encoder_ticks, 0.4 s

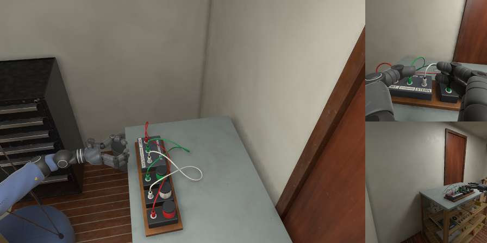R joints -46 21 4 129 55 -12 106, 382 -632 177, 70 -72 -2, -72 -70 0, 42, tips 0 -34 159, 15 31 160, -15 32 160. Torso joints 892. Base. Camera -219 -1191 1056, 66 33 -67, 47 -88 3
1524,2287,2098,3521,2677,1917,3251,42,0,-34,159,15,31,160,-15,32,160,892,0,0,2048

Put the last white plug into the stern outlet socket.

1519,2287,2101,3539,2680,1915,3246,42,0,-33,159,15,31,160,-15,31,160,892,0,0,2048
